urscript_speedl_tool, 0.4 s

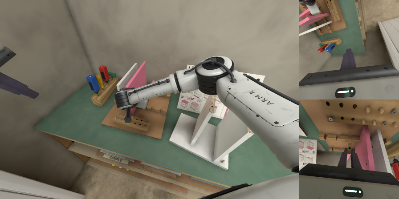R -47 465 475, 19 70 69, -95 -6 32, 14. L -359 214 253, -14 88 45, -42 36 -83, 0. Base. Head -15 43. Camera 586, 0 69 73, 100 0 0

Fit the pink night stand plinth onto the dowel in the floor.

speedl(in_tool([-0.039, -0.011, -0.170, 0.03, 0.54, 0.44]), a=5) # right
rq_move(255) # right
speedl(in_tool([0.000, 0.000, 0.000, 0.00, 0.00, 0.00]), a=5) # left
rq_move(255) # left
set_base([0.000, 0.000, 0.000])
set_head([0.00, 0.00])
